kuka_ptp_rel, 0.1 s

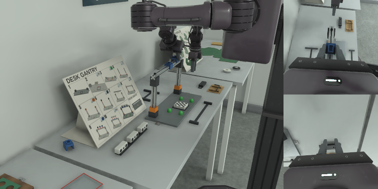R joints 93 79 -121 93 -62 -1 104, 399 -474 872, 0 0 -100, 0 -100 0, 24. L joints 87 19 -97 103 -42 0 82, 412 -161 1021, 0 -65 -76, -100 1 0, 31. Torso joints 797. Base. Camera -75 1174 1399, 42 -82 -39, -89 -46 2

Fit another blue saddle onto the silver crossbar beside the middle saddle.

L: PTP_REL {A1 -0.26, A2 -0.05, A3 -0.15, A4 -0.18, A5 0.18, A6 -0.12, A7 -0.27}
L: GRIP(0.4)
